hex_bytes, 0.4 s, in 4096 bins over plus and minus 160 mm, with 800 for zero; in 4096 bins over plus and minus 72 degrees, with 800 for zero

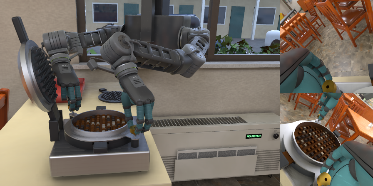R -215 283 771, 0 100 0, 49 0 -87, 22, tips 15 28 124, 24 65 125, 6 65 125, -10 43 56. L -7 284 615, 0 100 0, -64 0 77, 21, tips 15 -28 124, 24 -65 126, 6 -65 125, -10 -43 55. Base. Camera 1261, 1 29 96, 100 -2 0

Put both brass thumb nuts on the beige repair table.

85771174E8008007EAEDF8008008008008008008008008008008008007B287F7397F67FD8D5EE6800800800800800800800800800800800800800800800
